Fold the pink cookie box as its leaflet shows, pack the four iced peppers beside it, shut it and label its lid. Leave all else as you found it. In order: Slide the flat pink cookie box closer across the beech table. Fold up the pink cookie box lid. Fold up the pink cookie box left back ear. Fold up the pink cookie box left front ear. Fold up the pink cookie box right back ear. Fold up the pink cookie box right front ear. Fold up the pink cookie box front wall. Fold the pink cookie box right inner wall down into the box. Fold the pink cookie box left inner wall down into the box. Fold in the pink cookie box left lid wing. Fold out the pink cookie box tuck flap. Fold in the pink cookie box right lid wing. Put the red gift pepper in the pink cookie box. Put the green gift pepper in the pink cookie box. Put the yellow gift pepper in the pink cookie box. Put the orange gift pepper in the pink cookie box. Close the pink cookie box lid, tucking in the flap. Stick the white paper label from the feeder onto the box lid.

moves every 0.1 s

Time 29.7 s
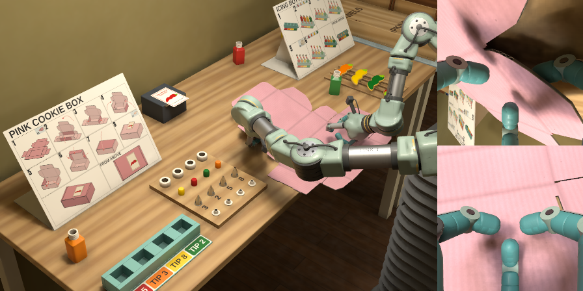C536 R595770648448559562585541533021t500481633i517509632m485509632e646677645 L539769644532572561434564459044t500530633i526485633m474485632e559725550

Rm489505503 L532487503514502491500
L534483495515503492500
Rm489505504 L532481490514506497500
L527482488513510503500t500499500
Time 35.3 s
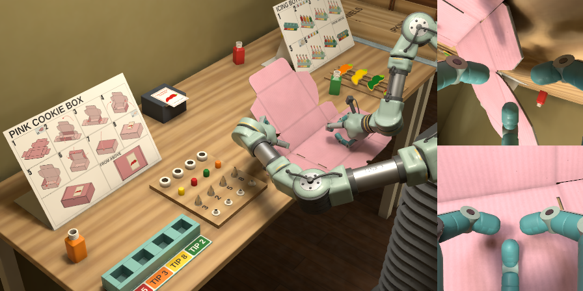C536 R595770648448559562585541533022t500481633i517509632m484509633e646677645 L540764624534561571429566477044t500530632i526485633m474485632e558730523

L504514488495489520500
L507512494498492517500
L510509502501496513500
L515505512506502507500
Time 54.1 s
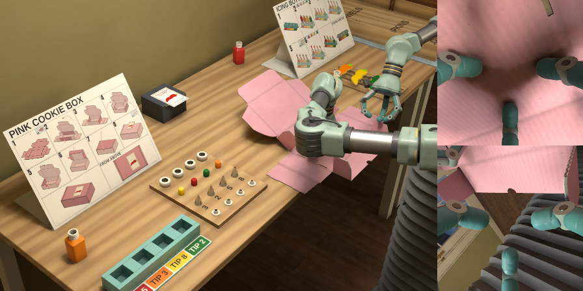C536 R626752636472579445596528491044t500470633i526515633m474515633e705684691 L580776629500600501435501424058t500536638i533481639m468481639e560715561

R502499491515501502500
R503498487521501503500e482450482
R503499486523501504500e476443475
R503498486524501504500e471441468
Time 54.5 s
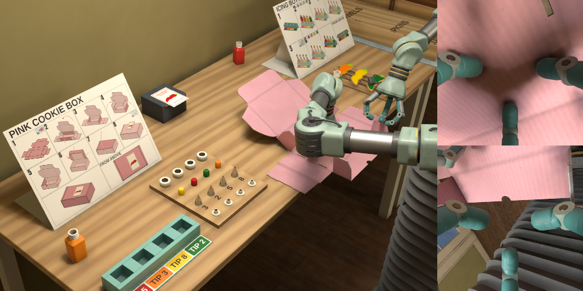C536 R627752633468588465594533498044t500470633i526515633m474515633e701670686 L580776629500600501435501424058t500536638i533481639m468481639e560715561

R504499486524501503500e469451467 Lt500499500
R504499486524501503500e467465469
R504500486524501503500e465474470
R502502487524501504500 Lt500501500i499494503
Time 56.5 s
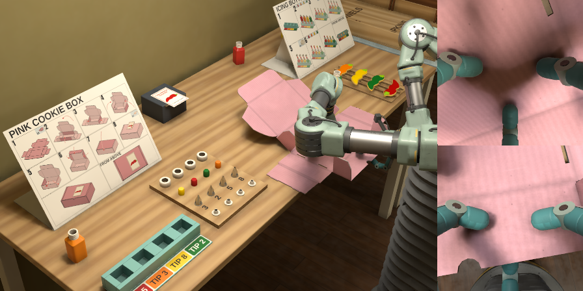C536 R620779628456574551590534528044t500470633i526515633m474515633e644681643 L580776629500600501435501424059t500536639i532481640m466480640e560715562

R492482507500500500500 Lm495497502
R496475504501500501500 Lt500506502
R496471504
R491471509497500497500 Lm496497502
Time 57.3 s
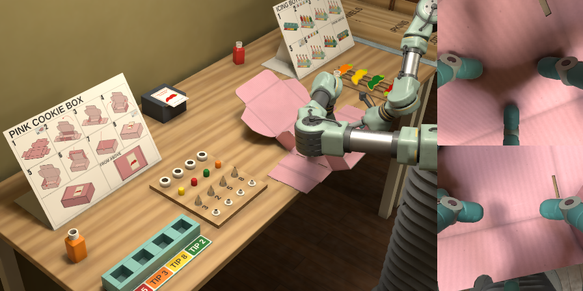C536 R613766635466584543593526524070t500463640i535520643m456528645e656669656 L580776630500600501435501424060t500537639i531480639m464481640e560715562

R485495510479507489500i504502504m502494506 Li502496502m500497502
R490498506479509490500m507491504
R492501504480511491500m510488502 Li503496502m501497502
R493502503480512491500t500498500m510487500 Lm502497501
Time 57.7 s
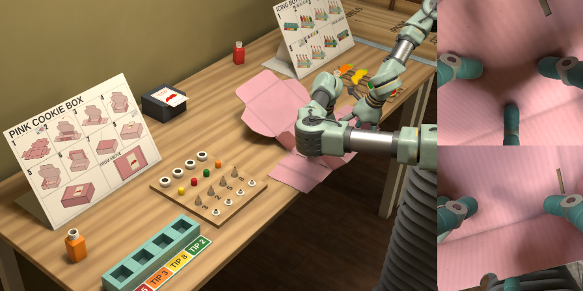C536 R609765637481596522598517509077t500456646i539522647m457528650e664673666 L580776630499600501435501424061t500538639i531480639m464481640e560715562

R493502502480512491500m509487498 Li504497502
R494501501479512490500m507487497 Lt500505503m503497501
R494501501479512490500t500496500i503502500m502490497
R494501501479512490500m499491497 Li504497502m504497501
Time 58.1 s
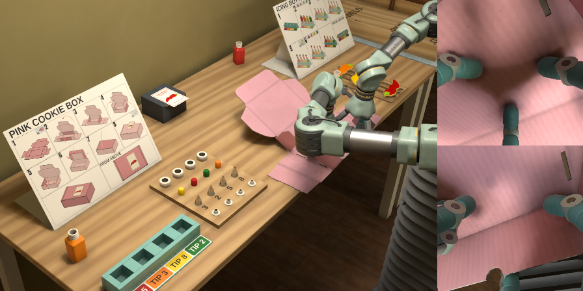C536 R608766637494600501600506493076t500453646i540523647m462524648e666679671 L580776630499600501436500423060t500537639i531480639m465480640e560715562

R493501501480512491500
R492503501479511490500m498492497 Li505498502m504498501
R490505500479511490500 Lt500506503m504499501
R489508499480511491500m498492498
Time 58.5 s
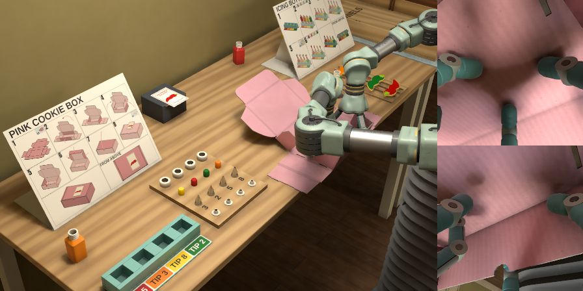C536 R607767637504598481598493483079t500452646i542524647m461524647e667688673 L580776630499600501436500423060t500538639i531480639m467479640e560715562

R490510498483510492500m498492499
R493515499488507494500m498492499 Lm503500501
R496518499m498491499 Li506498503
R497516500 Lm502501500
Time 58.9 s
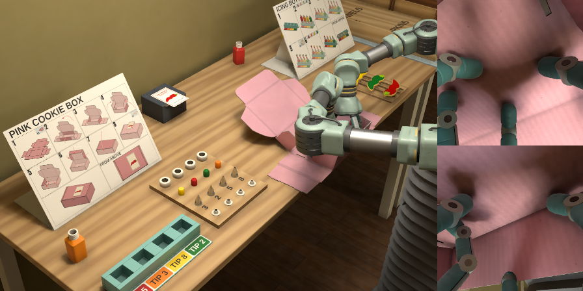C536 R605772636509593465596482477082t500452646i541524646m456524646e665696673 L580776630499600501436500423059t500538639i531481639m468479640e560715562

R498510500
Rm502492500 Li507499502m502502500
Lt500505502
Ri502499501m503492501
Rt500499501i502498501 Lm501502500
R500507498m504492501 Lt500504502i507499502
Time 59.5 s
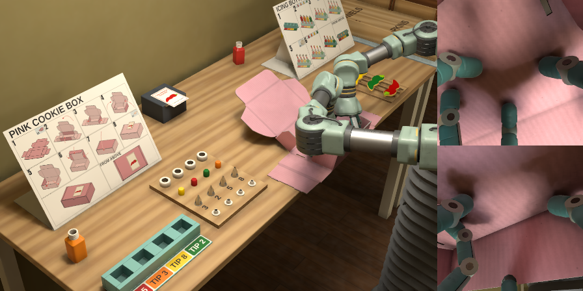C536 R605772637509593465596483477082t500452646i541525646m455524646e665697672 L580776630499600500436500424059t500538639i532481639m468480639e561715562

R501507497500503500500m505492500 L502511495500501499500
R502507495i503498501m505492500 L503511494500502499500
R503507494500504499500i503498501m505492500 L504511493500503499500t500503502m500501500
R504507493500504499500m505493500 L504511493499503499500i506499503m500501500
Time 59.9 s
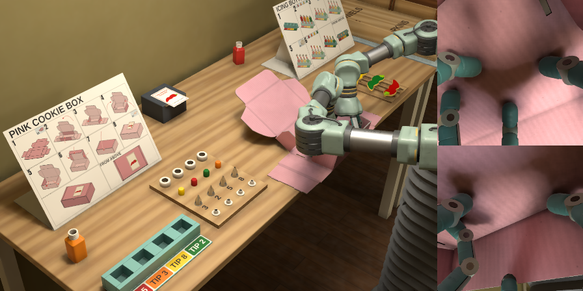C536 R605772636508594466595483475081t500451647i542523646m457523647e665696673 L580776630499600501434500425059t500538639i533481639m468482639e560715562

R505507492499504499500 L505511492499503499500
R504508492499503500500 Lt500502502
Rm502495500 L504511493500502499500
R502508495499502500500i500503502m501496500 Li507500503m500499500
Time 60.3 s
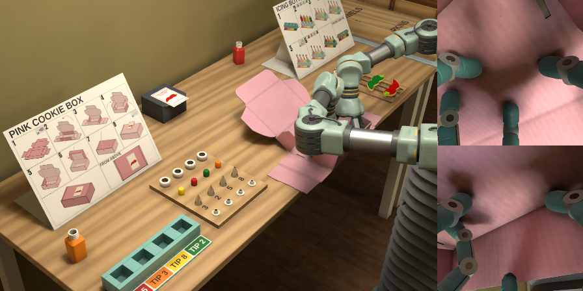C536 R606772635507594466595483473079t500451647i543521646m461522647e666696674 L581776629499600500432499427059t500538639i532480639m468482639e560714562

Rt500501500i500504502m500497500
Rt500501499 Lt500502502
Ri501504502m499497500 Lt500502502m500499500
R501507496i501505502m498497499 Li507500503
R501503498499503500500m498497500 L502509496t500501502
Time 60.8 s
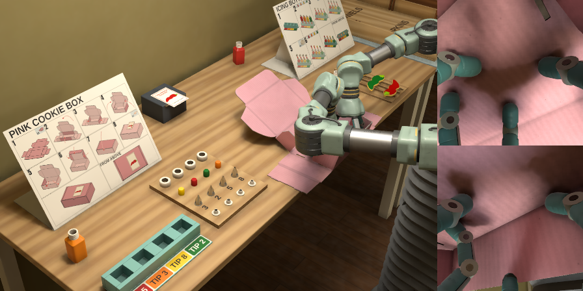C536 R606772635507594466595483472078t500452646i542522646m460523646e666696674 L581776629499600500431500427060t500538639i534481639m468482639e560714562

R501500499499505500500i501506502m498497500 L501507496m500499500
R501499500498507500500m498498500 L501506496i505500503
R502499500498507500500m498497500 Li504500503
R503500499499507499500i502507501m497497500 Li503500503
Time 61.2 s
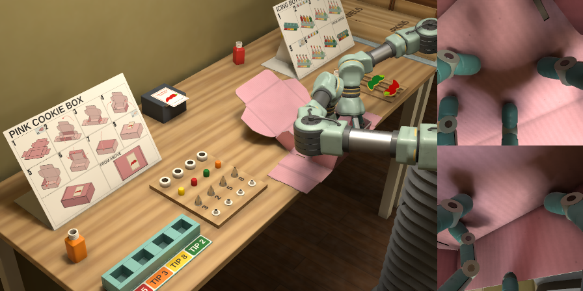C536 R606771635504594465593483467079t500452646i541521647m459524647e668696675 L581776629500600500431500427060t500537640i535481640m468481639e560714561

R503500499499507499500i502508501m497497500
Lt500502501i502500502
Ri504510500 Li501499502
Ri504511500
Ri505512500 Li500499501
Ri505512500 Lt500503501i499499501
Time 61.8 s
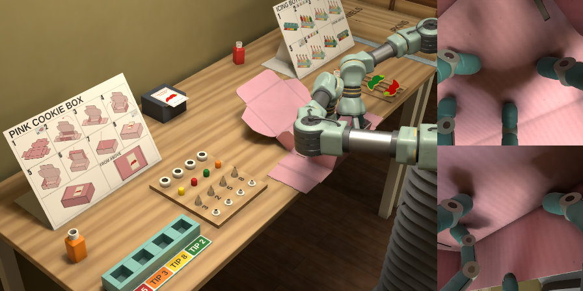C536 R606772635503594465592483463079t500452646i540521647m458525647e669696676 L581776629500600500431500427060t500537639i535481640m468481639e560714561

Ri505513499
R502500499i506514499 Li498499501
R503500498499503499500 L502506497
R504499497499504499500i506515499 L502506497500500500500i497499501
R504499497500504499500 L502506497500501500500t500504501
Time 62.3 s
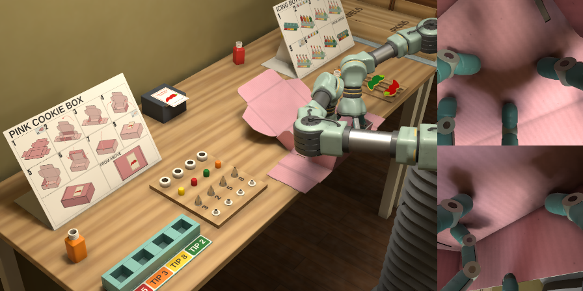C536 R606772635503593464591483462080t500452646i541522647m458525647e669696676 L581776628500600500431500428060t500537639i535481640m468481639e560714561

R503499497i506514499 Li496499501
R503499498500503499500i505514499
Rm499495499 L501505498i495499500
hold
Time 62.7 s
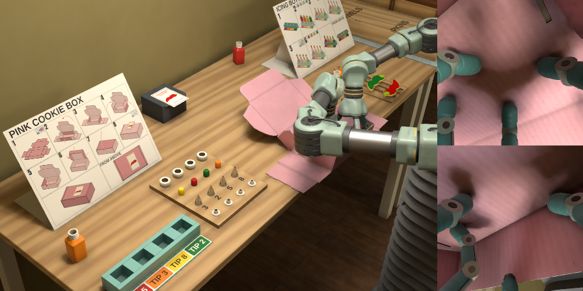C536 R607772634502594465590483461083t500452646i543525646m457525646e670696676 L581776628501600500430500429059t500537639i534481639m468481639e560714561

Ri504513500 Li495499500m499501500
Rm500495500 Lt500504502i496499500
R501499501499501499500
R500499501499499499500m501495500 L501508498
R499499502499496499500 L501510498i497500501
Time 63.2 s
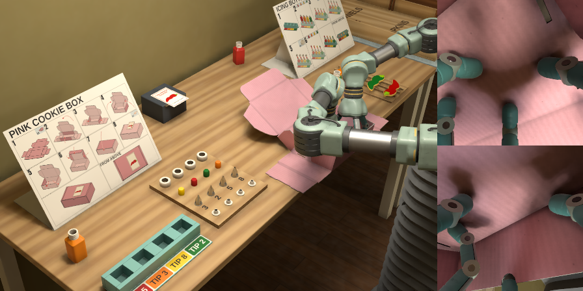C536 R607772634502594465591483461083t500452646i542526646m456525646e670696676 L581776628500600500430500428058t500537639i532481639m468481639e560714561

R498499502499494499500i504510500m502495500 Li498500501
R497498503500493499500i504509500 Lt500504503m499500501
R496498504500493500500i503506500 L500510498
R496499504500493500500i501504500m504495500 Li499500501
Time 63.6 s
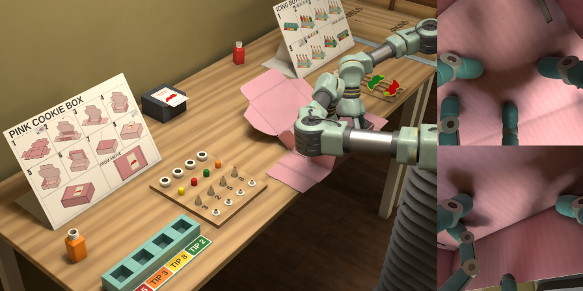C536 R606772635506594465593482469088t500452646i545533647m455524647e667696674 L581776628500600500430500428058t500538639i531481639m468481639e560714561

R496503504499495500500i498502501m505496500
R497507503i497492500
R498508502500499500500i497490500m507496499 Li500500501
R499507502t500504500i500491500
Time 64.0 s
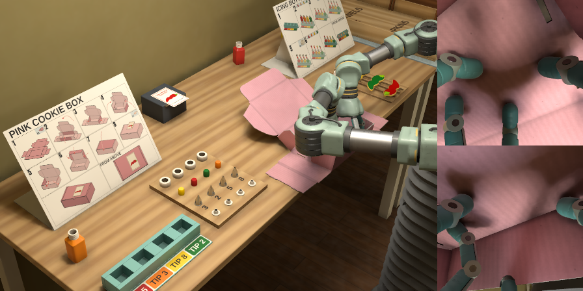C536 R605772635508593465595482473087t500452646i543533646m454525647e666697673 L581776628499600500430500428058t500538639i531481639m468481639e560714562

Rt500515499i487485499m521489497 Lt500503502
Rt500525495i475478494m532483492
Rt500519496i479481496m528485494 Li501500502
Rt500509494i489490498m520487495 Lt500502502
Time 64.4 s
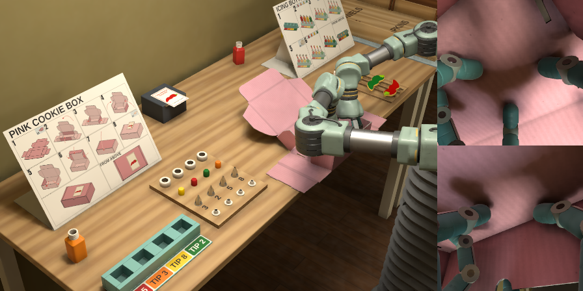C536 R606773635508593465595482474052t500470643i528518644m467521645e665697673 L581776628499600500430500428058t500537639i531480639m467482639e560714562

Rt500480504i516509504m489503502 Li503502502
Rt500477505i520511504m484505502 Lm500499502
Rt500481505i519510503m482505501 Li504502502
Rt500484503i517508502m487502500 Lt500501501
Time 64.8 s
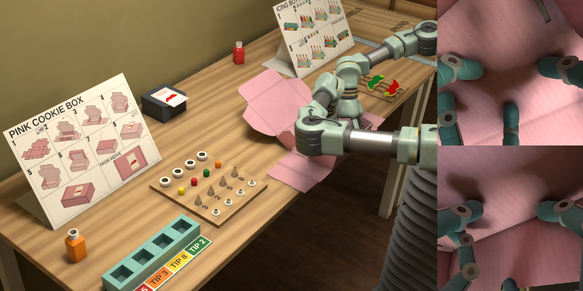C536 R605773635507593465595483474065t500463644i531520645m460526647e666697673 L581776628499600500431500428058t500538639i530480639m467482639e560714561

Rt500485503i516507502m492499500 Li505502502m500498501
Rt500484502i516507501
Rt500484502i516506501m498496500 Li506502502
R500503501503500500500t500484501i516505501m499496500 Lt500500501
